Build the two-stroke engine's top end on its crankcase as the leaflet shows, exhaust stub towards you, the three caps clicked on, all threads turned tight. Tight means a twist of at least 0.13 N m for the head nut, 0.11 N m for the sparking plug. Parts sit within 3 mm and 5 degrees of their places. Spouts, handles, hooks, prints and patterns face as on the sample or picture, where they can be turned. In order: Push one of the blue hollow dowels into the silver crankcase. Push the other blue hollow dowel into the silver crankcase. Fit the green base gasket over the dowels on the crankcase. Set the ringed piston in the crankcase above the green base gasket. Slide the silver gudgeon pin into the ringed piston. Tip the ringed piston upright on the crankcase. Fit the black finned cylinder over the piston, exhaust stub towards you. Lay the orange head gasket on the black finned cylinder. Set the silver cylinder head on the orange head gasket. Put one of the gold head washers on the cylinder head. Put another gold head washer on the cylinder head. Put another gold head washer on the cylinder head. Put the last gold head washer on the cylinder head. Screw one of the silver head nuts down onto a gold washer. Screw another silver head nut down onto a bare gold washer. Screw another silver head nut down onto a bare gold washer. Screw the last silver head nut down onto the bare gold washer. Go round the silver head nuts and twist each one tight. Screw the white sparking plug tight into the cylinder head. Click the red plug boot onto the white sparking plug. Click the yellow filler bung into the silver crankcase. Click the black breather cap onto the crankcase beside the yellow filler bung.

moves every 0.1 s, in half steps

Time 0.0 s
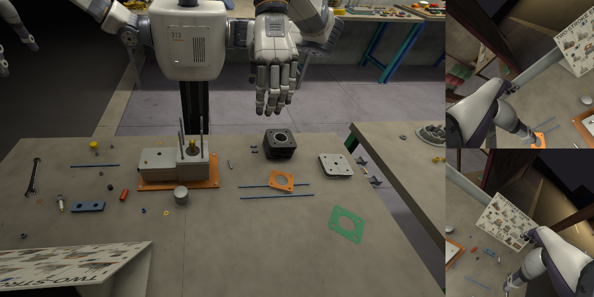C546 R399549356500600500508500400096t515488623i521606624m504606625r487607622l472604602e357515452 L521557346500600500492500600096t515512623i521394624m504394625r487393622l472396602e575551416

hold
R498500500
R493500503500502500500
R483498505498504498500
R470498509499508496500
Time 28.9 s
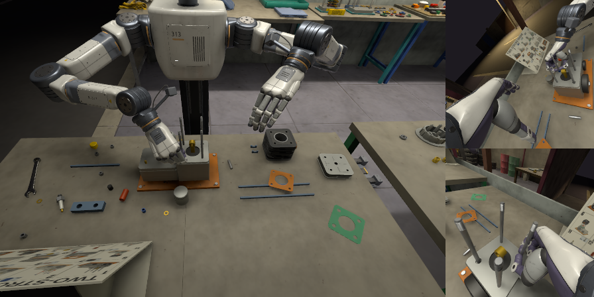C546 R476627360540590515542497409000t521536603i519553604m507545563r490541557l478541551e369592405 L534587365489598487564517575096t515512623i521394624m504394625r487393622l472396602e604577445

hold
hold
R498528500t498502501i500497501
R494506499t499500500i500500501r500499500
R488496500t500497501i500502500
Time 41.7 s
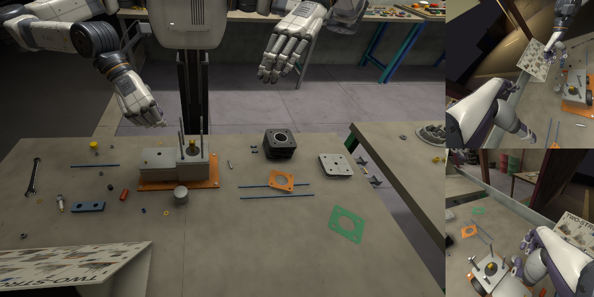C546 R466587357538591517541500409010t518530606i518565608m506544574r490540566l478539559e363553408 L533554364488598487564517575096t515512623i521394624m504394625r487393622l472396602e603543445

B500475500
B500464500
B500455500
B500447501
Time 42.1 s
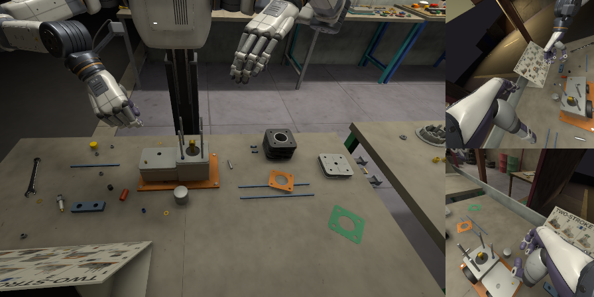C546 R448587355538591517541500409010t518530606i518565608m506544574r490540566l478539559e348553406 L516554363489598487564517575096t515512623i521394624m504394625r487393622l472396602e589543444

B500442501
B500438501
B500435500
B500434500
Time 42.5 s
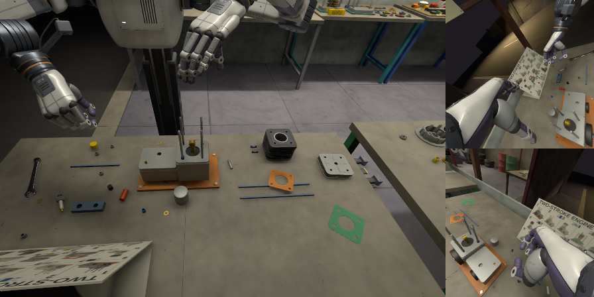C546 R421587353538591518542500409010t518530606i518565608m506544574r490540566l478539559e321553404 L488554361489599487564517575096t515512623i521394624m504394625r487393622l472396602e562543442

B500436500
B500439501
B500443501
B500449500
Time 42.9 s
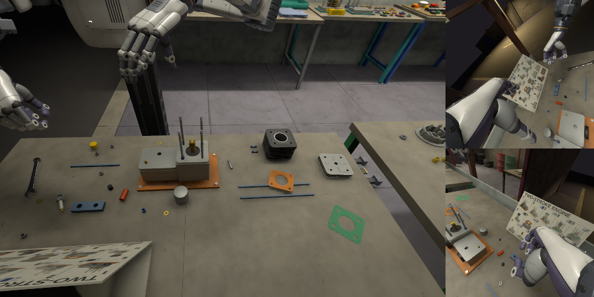C546 R394587351538591518542500409010t518530606i518565608m506544574r490540566l478539559e294553402 L462553359489599487563517575096t515512623i521394624m504394625r487393622l472396602e534543440

B500458500
B500466500
B500476500
B500487500
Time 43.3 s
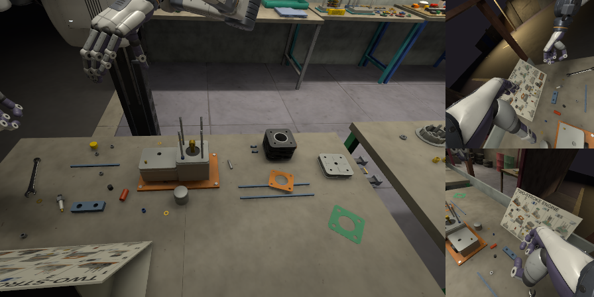C546 R380587350538591518542500409010t518530606i518565608m506544574r490540566l478539559e279553401 L448553357489599487563517575096t515512623i521394624m504394625r487393622l472396602e519543439

hold
R506500501
hold
hold
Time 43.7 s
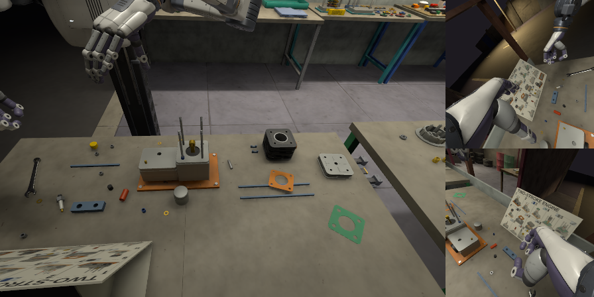C546 R382587350538591518542500409010t518530606i518565608m506544574r490540566l478539559e278553400 L449554358489599487563517575096t515512623i521394624m504394625r487393622l472396602e518543439

hold
hold
Li499500500m500505500r500501500
Li497500500m500529496r500518501l500505503
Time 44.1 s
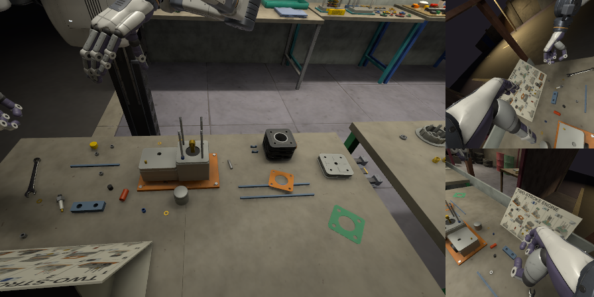C546 R381587350538591518542500409010t518530606i518565608m506544574r490540566l478539559e278553400 L448553358489599487563517575096t515512623i520394624m504398625r488395622l472396602e518543439

Li496500500m501553477r500547490l503533506
Li496500500m502551460r502561461l507560489
Li497500500m502529457r503542450l507555459
Lm501509473r502516460l502527455
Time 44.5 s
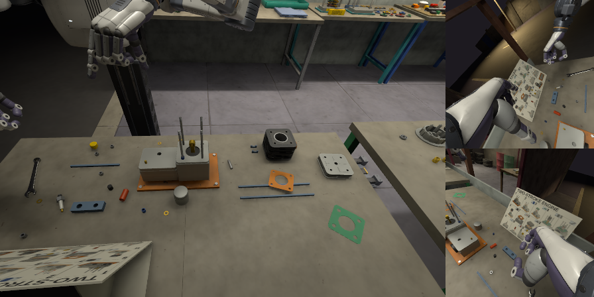C546 R381587350538591518542500409010t518530606i518565608m506544574r490540566l478539559e278553400 L448553358489599487563517575072t515512623i516395624m506456581r490459578l479462578e518543439

Lm500501490l500503473
Lm500500497l501500493
L500502498500498500500t500496501i500505501r500500497l501500496
L499520494499486504500t500488501i500512501
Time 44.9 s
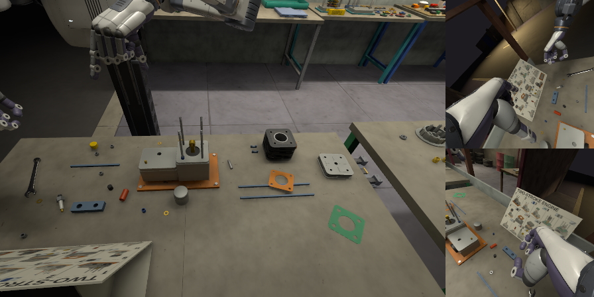C546 R381587350538591518542500409010t518530606i518565608m506544574r490540566l478539559e278553400 L448554357489598487562517576066t515509624i515401626m506456575r490460567l479461561e518543439

L498542487501472508500t500486501i500512500
L497556483500466510500t500488498i500508498
L497556481500464510500t500490492i500509487
L497556483501464508500t500488484i500512482
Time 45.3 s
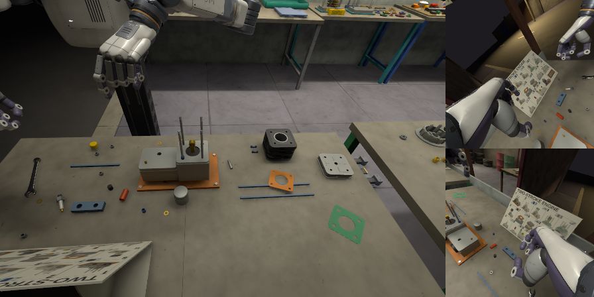C546 R381587350538591518542500409010t518530606i518565608m506544574r490540566l478539559e278553400 L448565353485598484540521589040t516492619i515417618m506456575r490460566l479461560e519546441

L497554483499464508500t501490485i501510485
L495554483498464510500t501489490i501510494
L497554483500464510500t501489496i501510499
L497556483500462510500t501489499i501510500
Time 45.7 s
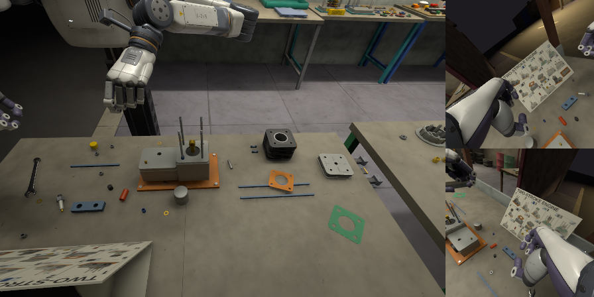C546 R381587350538591518542500409010t518530606i518565608m506544574r490540566l478539559e278553400 L447577350484597480514523596019t517477606i517431608m506456575r490460566l479461560e518551441

L497556483500462510500t501492500i501505500
L495554483498464510500t499500500i500501499
L497554483498464510500t500497498i502508497m500500498r500499498l500500498e481530480
L497556483500462510500t500500499i500502501m500501500r500499500l501500500e480530478
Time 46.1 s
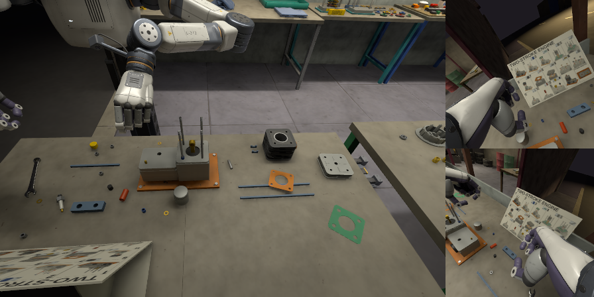C546 R381587350538591518542500409010t518530606i518565608m506544574r490540566l478539559e278553400 L446588346482595474486523596010t517472606i518438606m506456573r490460565l479461559e515558437

L497554481501462508500t501498500i500499501r500500501l500500501
L495556483501464508500t501493498i501505498m500500499r500500499l500500499
L495556483498464510500t500499501i499499500m500499500r500500501l500499500
L497556483498464510500t500501501i499498501r500500501l501500500
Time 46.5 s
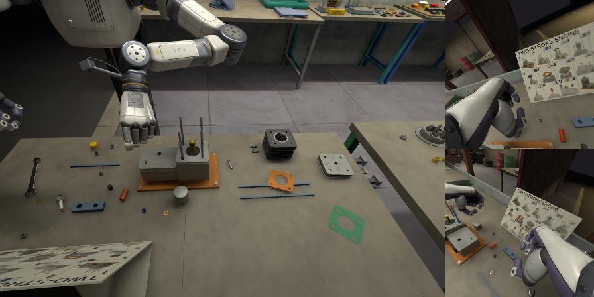C546 R381587350538591518542500409010t518530606i518565608m506544574r490540566l478539559e278553400 L446600342483594470459521589006t518469606i518438607m506456574r490460566l479461559e509566432

L497556483500462510500m500500501l500500501
L495554483501462508500
L495554483501464508500e460536474
L495556483500464510500e460534476
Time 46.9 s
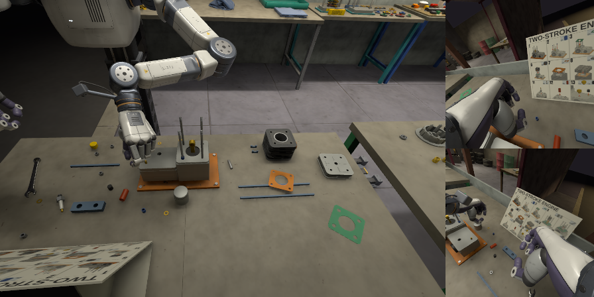C546 R381587350538591518542500409010t518530606i518565608m506544574r490540566l478539559e278553400 L445612338485593466435517574009t518470606i518435608m506456574r490460566l478461560e501575428

L497556481500464510500
L497554481501464508500
L495554483501464508500
L495554483498464510500
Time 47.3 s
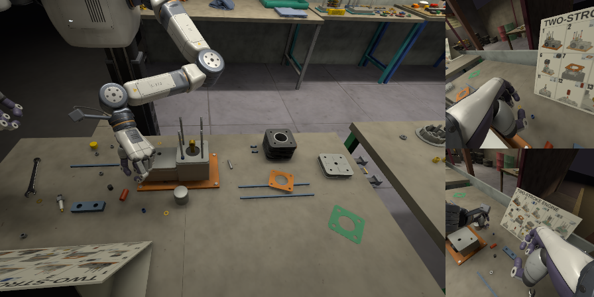C546 R381587350538591518542500409010t518530606i518565608m506544574r490540566l478539559e278553400 L444623334488592462417512554009t518470606i518435608m506456574r490460566l478461560e491583423

L495554483498464510500
L495554483500464510500e447526480
L495554483501464508500e445522478
L497552481501464508500e442522481
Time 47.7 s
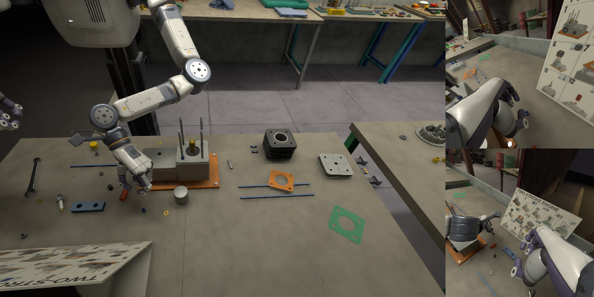C546 R381587350538591518542500409010t518530606i518565608m506544574r490540566l478539559e278553400 L443635330492591459405506531009t518470606i518435608m506456574r490460566l478461560e480589420

L495556483500464510500e440522483
L497564485499468508500e443520487
L498570489499476506500
L499548496499486504500
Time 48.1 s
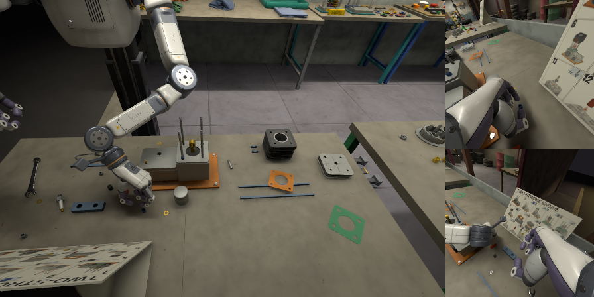C546 R381587350538591518542500409010t518530606i518565608m506544574r490540566l478539559e278553400 L443649327496591458401500510009t518470606i518435608m506456574r490460566l478461560e469593417

L498518498
hold
L500498500
hold
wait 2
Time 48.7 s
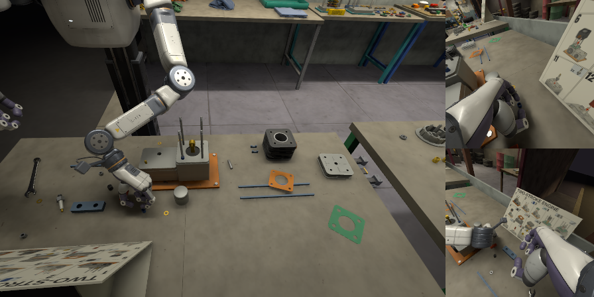C546 R381587350538591518542500409010t518530606i518565608m506544574r490540566l478539559e278553400 L443649327496590458400500509009t518470606i518435608m506456574r490460566l478461560e467594417

L502500498
hold
hold
hold
L512512500
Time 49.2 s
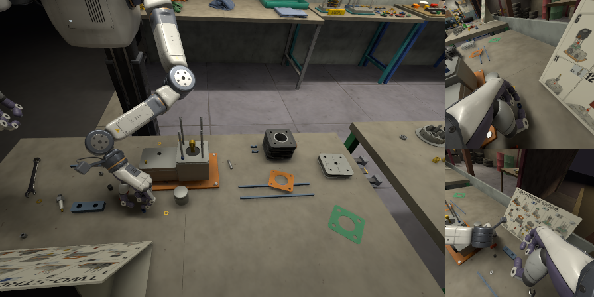C546 R381587350538591518542500409010t518530606i518565608m506544574r490540566l478539559e278553400 L443649327496590458400500509009t518470606i518435608m506456574r490460566l478461560e467594417

L524524500
L522530500
L510528500
L500524500
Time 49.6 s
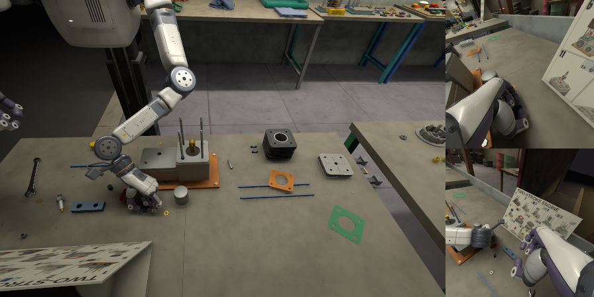C546 R381587350538591518542500409010t518530606i518565608m506544574r490540566l478539559e278553400 L447655327496591458400500509009t518470606i518435608m506456574r490460566l478461560e467595418

L498520502
L500512500
hold
hold
L500506500502500498500
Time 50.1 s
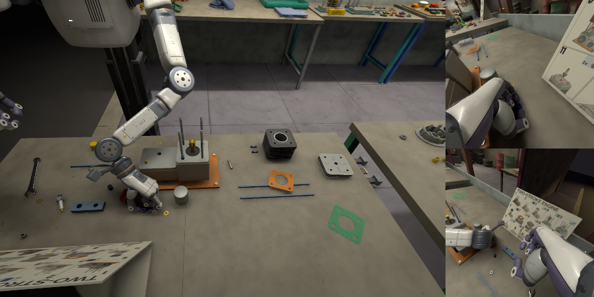C546 R381587350538591518542500409010t518530606i518565608m506544574r490540566l478539559e278553400 L447657327496590457400500509009t518470606i518436607m506456574r490460566l478461560e466596418

hold
hold
L500500500t499495501i500505501
L500496500
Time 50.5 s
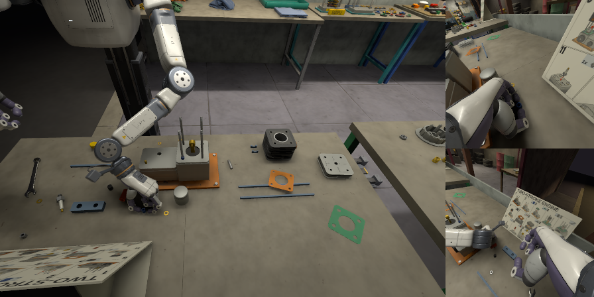C546 R381587350538591518542500409010t518530606i518565608m506544574r490540566l478539559e278553400 L447657327497591458400501509009t518470606i518436608m506456574r490460566l478461560e466596418

Li501505500
Li501506500
L500498500i501506499
Lt501502499i500501499
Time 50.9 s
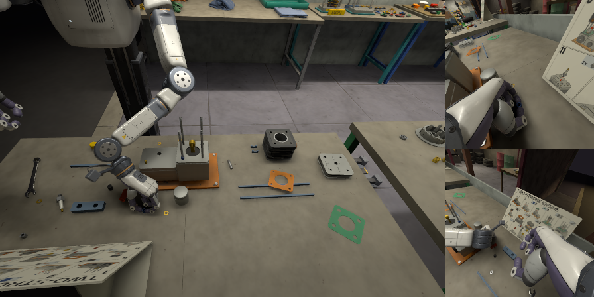C546 R381587350538591518542500409010t518530606i518565608m506544574r490540566l478539559e278553400 L447656327497591458400500509001t517466607i519443609m506456574r490460566l478461560e466596418

Lt501499498i500501498m500500499r500500499l500500499
Lt501497497i501502498m500500497r500500497l501500497
hold
Lt500497499i500504499m500500497r500500497l501499497
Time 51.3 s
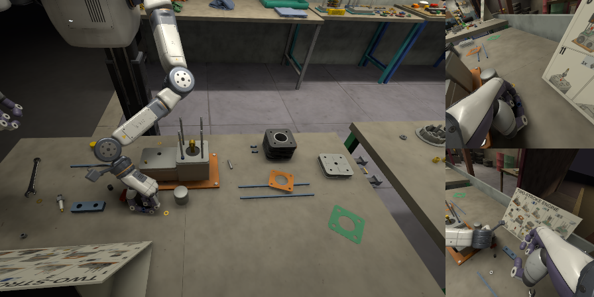C546 R381587350538591518542500409010t518530606i518565608m506544574r490540566l478539559e278553400 L447656327497591458400501509001t518466605i519443607m506456572r490460564l479461558e466596418

Lm500500497r500500497
Lt500497499i500505498m500500497r500500497l500500498
Lt500496499i501505498m500500497r500500497l500500498
R504500503498498500500 L500496500m500500497r500500497l500500498
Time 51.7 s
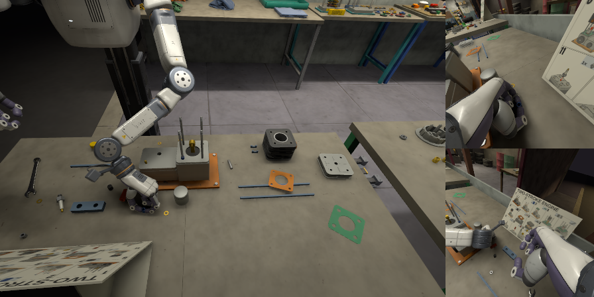C546 R381587350538591518542500409010t518530606i518565608m506544574r490540566l478539559e278553400 L447656327497591458400501509000t518466606i519444608m506456568r490460560l479460555e466596418

R523498510489492504500 L502474500500502500500
R543494520480484509500 L504448503500504500500m500500497r500499498l500499498e533484500
R554492526476480510500 L512422512500512502500e560476507
R556494529474480509500 L520408522500522502500e578472519
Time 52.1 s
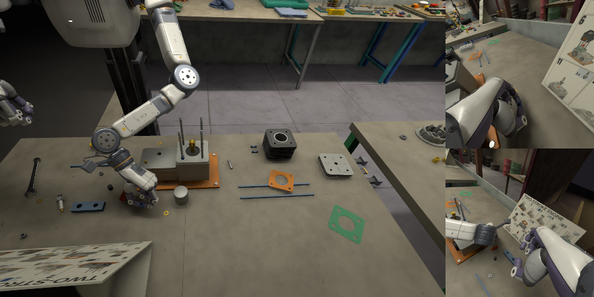C546 R388586353532594510551492414010t518530606i518565608m506544574r490540566l478539559e282553397 L447646328495591458401500513001t517466606i519444608m506456564r490459558l478459552e473593419

R554494528474482509500 L525400527500526500500m500499499r499499499l500499499e583468526
R554492528476480510500 L525396529500528500500e581462525
R554492526476480510500 L525396527500528500500e576458526
R554494526474480509500 L527398527502528500500e570454527
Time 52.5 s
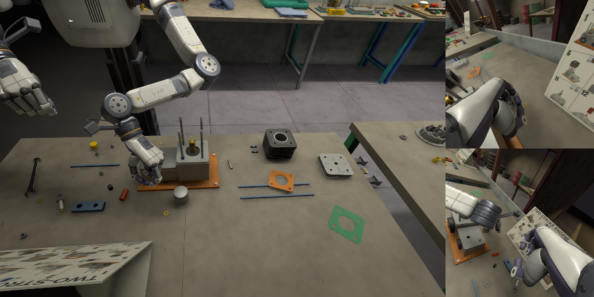C546 R398585358526597498562482424010t518530606i518565608m506544574r490540566l478539559e290553393 L452627333487590459405500530001t517466606i519444608m506455563r490458557l478458551e490585424

R552496526474480509500 L527400527502528500500e566452527
R548496525476482510500 L525396527500528500500e562450528
R530496516487488506500 L525398527500528500500e556448529
R511498506 L525396527500528500500e553444530
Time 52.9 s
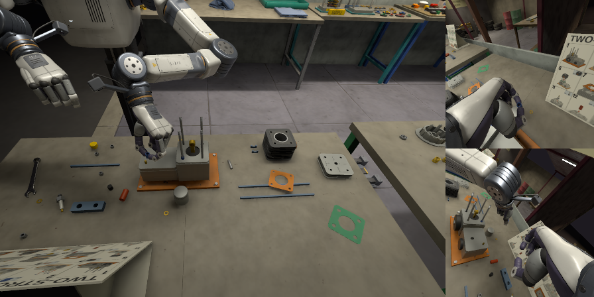C546 R409584363520597484574474437010t518530606i518565608m506544574r490540566l478539559e298552389 L458603340479591464414500551001t517466606i519444608m506455563r490458557l478458551e503575430

R500500500500500500500 L525396527500528500500
L525396527502530500500
L529398530502530500500
L532406534500532502500
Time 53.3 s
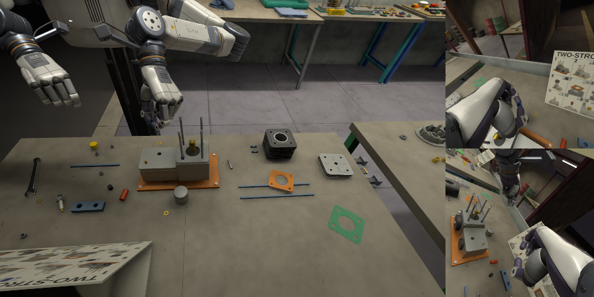C546 R409584363520597484574474437010t518530606i518565608m506544574r490540566l478539559e298552389 L463581347472591469427500568001t517466606i519444608m506455563r490458557l478458551e513563437

L539430542500534502500
L547456552500536500500
L554498559500536500500
L559534564500534500500
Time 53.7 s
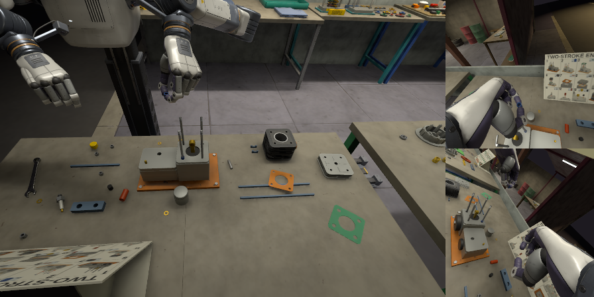C546 R409584363520597484574474437010t518530606i518565608m506544574r490540566l478539559e298552389 L473571357465591477447500585001t517466606i519444608m506455563r490458557l478458551e522554455

L557558566502532502500
L553570563502530502500
L552574559500528500500
L549572554498526500500
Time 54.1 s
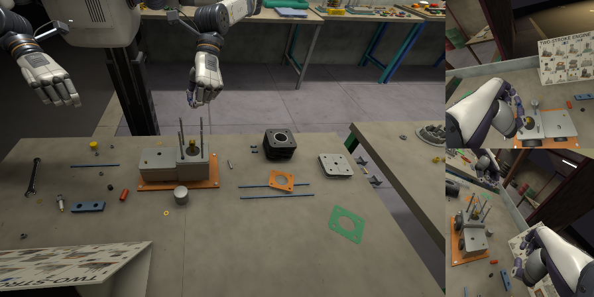C546 R409584363520597484574474437010t518530606i518565608m506544574r490540566l478539559e298552389 L484585371461591487467499594001t517466606i519444608m506455563r490458557l478458551e526538478

L534564535498518500500
L517554517500508500500
L505532505
L500514500
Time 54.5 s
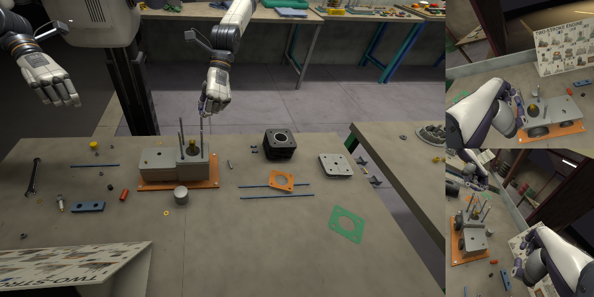C546 R409584363520597484573474437010t518530606i518565608m506544574r490540566l478539559e298552389 L489596376459591490475500597001t517466606i519444608m506455563r490458557l478458551e526533482

hold
hold
R500500500
hold
hold
